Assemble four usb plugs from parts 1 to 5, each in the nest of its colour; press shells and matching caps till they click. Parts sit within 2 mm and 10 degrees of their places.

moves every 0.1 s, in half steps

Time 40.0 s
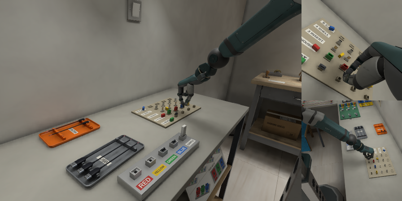C520 R542564428500600500432500574000t515539623i516555624m506544567e611460358

R527436469t501506499m500501499
R543456449t501506498i501495498m500501498
R556478436m500500497
R557492432m500500497
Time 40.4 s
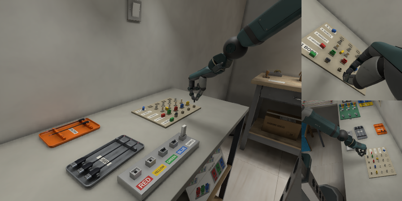C520 R551556417500600501432499574000t516539623i517555624m506544565e621452347

R551500438498500499500
R542502453m500501499
R529500467
hold
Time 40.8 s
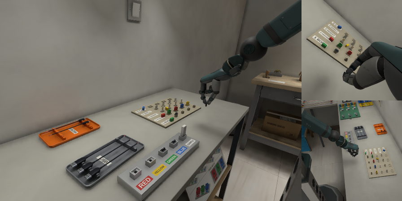C520 R559556408500600500432499574000t516539623i517555624m506545563e628449339

hold
hold
R500500500
hold
B506500500
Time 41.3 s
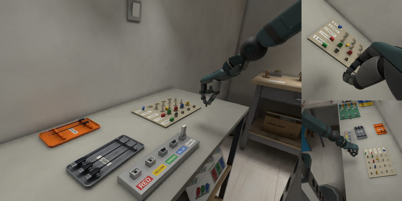C520 R559556408500600500432500574000t516539623i517555624m506545563e629449339

B516500500
B527500501
B537500502
B546500503
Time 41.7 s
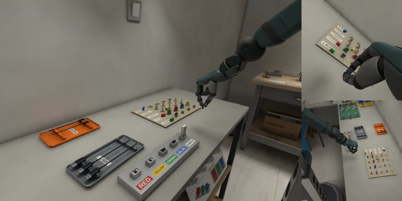C520 R552556400500600500432500573000t516539623i517555624m506545563e622449331

B554500503
B561500504
B565500504
B567500504
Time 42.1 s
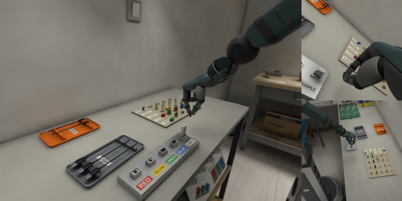C520 R535556380500600500431500573000t516539623i517555624m506545563e605449311

B566500503
B565500503
B562500503
B556500503
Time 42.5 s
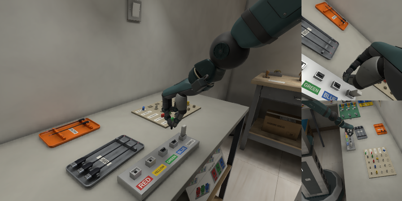C520 R516556357500600500431500572000t516539623i517555624m506545563e587449289

B549500503
B540500503
B530500502
B519500501
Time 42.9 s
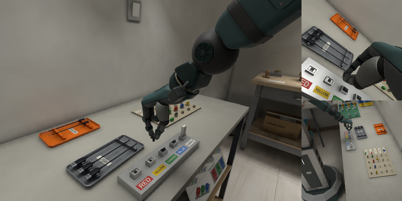C520 R504556343500600500430500572000t516539623i517555624m506545563e576449275

B509500500
hold
hold
hold
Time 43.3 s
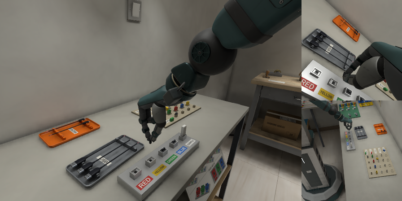C520 R503556341500600500430500572000t516539623i517555624m506545563e574449273

hold
Rt502506499i500495499
hold
hold
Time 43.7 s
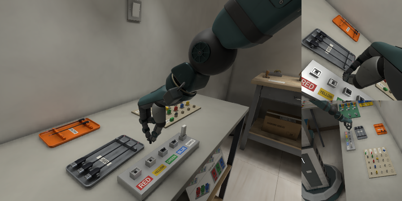C520 R503556341500600500430500572000t516539624i516555625m506545563e574449273

hold
Rt501507498i501493498
R500502500
R503518499505500504500
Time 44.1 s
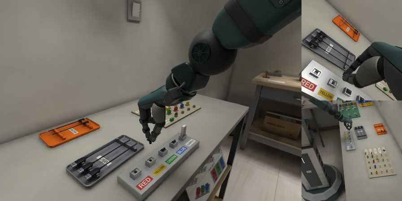C520 R503556341500600500430500572000t516540624i516555625m506545563e574449274

R506536495508500507500t501505498i501495498
R508544496508500507500t500503499i500496499m500500501
R505542497t500502499i500498499m500499502
R503534499t500504499i500497499m500499503
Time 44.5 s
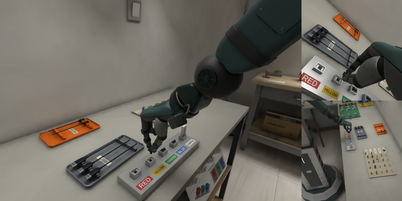C520 R504565341496600505430494571000t516539624i516555625m506545564e572450277

R503526499t500503499
R501514498t501505499i501495499
Rt501506498i501494498
R500500500m500500499
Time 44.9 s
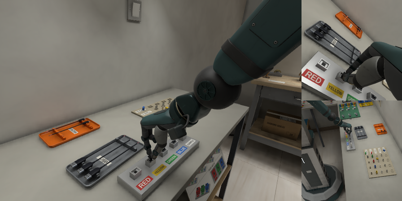C520 R504568340496600505430494571000t516539624i516555625m506544566e570451279

Rt500504499i500496499
Rt500503499i500498499m500500501
R497500501497500497500
R497500501494500494500t500502499i500498499m500500502
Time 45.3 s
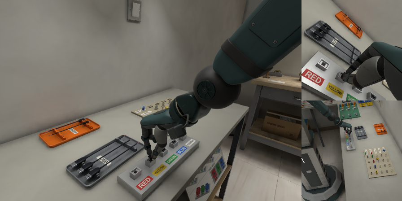C520 R504568340497600504430495571000t516539624i516556625m506544566e569451279

R497504501t500503499i500497499m500500502
R497510501499500497500t500506498i501494498m500500501
R499512502t500508498i501492498m500500498
R500512500m500500497
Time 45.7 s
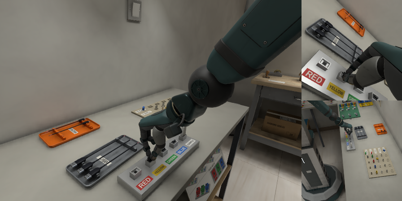C520 R504570341499600502430498571000t516539624i516555625m506544567e568452280

Rm500500497
Rt501505498i501495498m500501498
Rt501504499i501497499m500500499
Rt500503499i500498499m500500501
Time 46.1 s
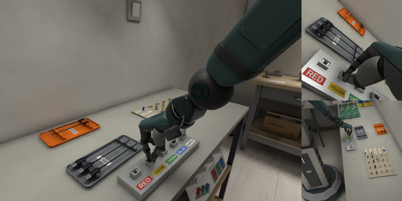C520 R504571341499600502430498571000t516539624i516555625m506545564e568452281

Rt500502499
Rt500501500i500499500
Rt500499500i500501500m500500499
Rt500497500i500502500
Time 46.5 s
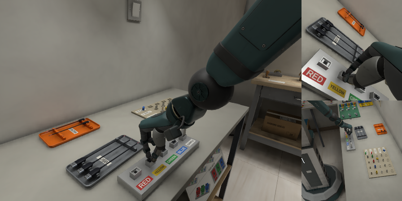C520 R504571341499600502430498571000t516539624i516556626m506545566e568452281

Rt500495500i499505500
Rt500492500i499508500m500499503
Rt500494500i499506500m500498504
Rm500498505
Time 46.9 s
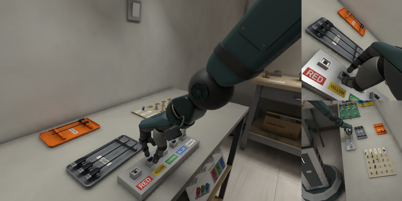C520 R504571341499600502430498571007t515531624i515563625m507543567e568452281

Rm500498504
Rm500500502
R500498500m500500502
R500484500m500500502
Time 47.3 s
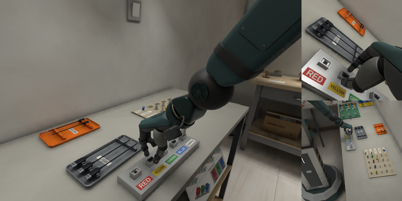C520 R504571341499600502430498571008t515530624i515564625m507542571e568452281

R499466502m500500502
R491446508
R482434517498500499500m500501501
R461448536
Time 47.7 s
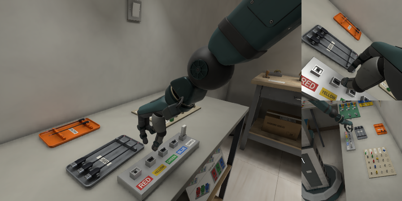C520 R502560342499600501430498572008t515530624i515564625m507542573e572450276

R443470555m499501501
R431490566
R433498565498500499500m500501501
R445500554
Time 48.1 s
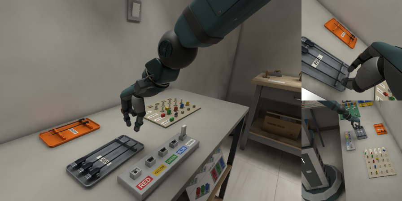C520 R489556355500600500430500572008t515530624i515564625m506543574e563454285

R457500543
R476500524
R491500508
hold
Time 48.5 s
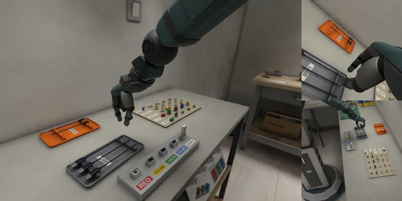C520 R483556361500600500430500572008t515530624i515564625m507544574e559457290

hold
hold
B494500500
B484500499
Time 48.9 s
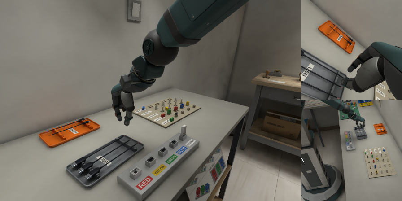C520 R483556361500600500430500572008t516530624i515564625m507544574e559457290

B471500498
B460500497
B450500497
B443500496
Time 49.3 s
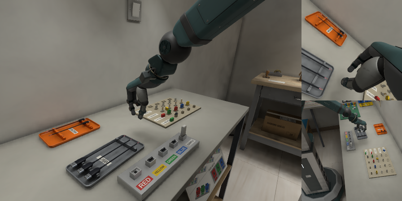C520 R494556375500600500431500572008t516530624i515564625m507544574e569457303

B438500495
B436500495
B436500496
B438500496
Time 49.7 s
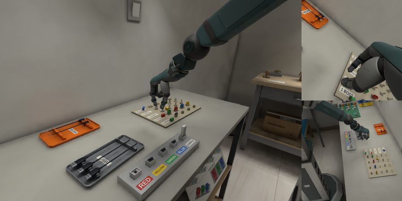C520 R513556397500600500431500573008t516530624i515564625m507544574e587457324

B443500496
B451500497
B461500498
B472500498
